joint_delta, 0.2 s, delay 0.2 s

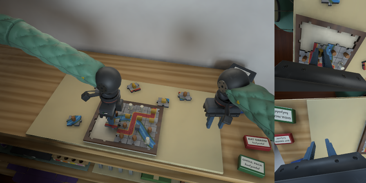R joints 126 77 -121 120 -82 90 25, 615 -472 95, 0 0 -100, -26 96 0, 34. L joints 110 20 -105 121 -78 74 10, 556 -90 60, 0 0 -100, 100 7 0, 13. Torso joints 502. Camera 77 -316 733, 69 18 -70, 27 -96 2

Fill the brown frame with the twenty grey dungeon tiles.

R500500500501500500501500 L495499495502491495507487
